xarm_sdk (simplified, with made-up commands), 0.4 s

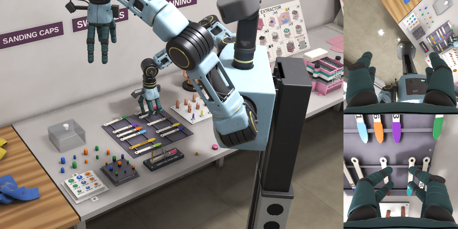R 393 -444 44, -1 0 -100, 65 -76 -1, 32, tips 19 -24 131, 19 24 131, -19 24 131, -19 -24 131. L 454 140 624, 0 0 -100, 0 -100 0, 112, tips 19 66 131, 19 -66 131, -19 -66 131, -19 66 131. Base. Camera 187 1280 1168, 5 -84 -55, -100 -8 3
right.set_servo_cartesian([393.2, -444.4, 43.8, -179.6, 0.2, 40.6])
right.set_gripper_position(244)
right.move_thumb(18.6, -23.9, 130.6)
right.move_index(18.6, 24.4, 131.2)
right.move_middle(-18.6, 24.1, 131.0)
right.move_ring(-18.6, -24.0, 131.0)
left.set_servo_cartesian([453.7, 140.2, 623.8, -179.9, 0.1, 0.0])
left.set_gripper_position(850)
left.move_thumb(18.6, 66.1, 131.1)
left.move_index(18.6, -66.1, 131.0)
left.move_middle(-18.6, -66.1, 131.0)
left.move_ring(-18.6, 66.1, 131.0)
base.move(0.0, 0.0, 0.0)

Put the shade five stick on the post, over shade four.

right.set_servo_cartesian([413.5, -506.0, 31.4, -180.2, 0.3, 40.7])
right.move_thumb(18.6, -23.8, 130.5)
right.move_index(18.6, 24.5, 131.3)
right.move_middle(-18.6, 24.2, 130.9)
right.move_ring(-18.6, -24.9, 130.9)
left.set_servo_cartesian([453.7, 140.2, 623.8, -180.0, 0.1, 0.0])
base.move(-0.1, 0.0, 0.0)
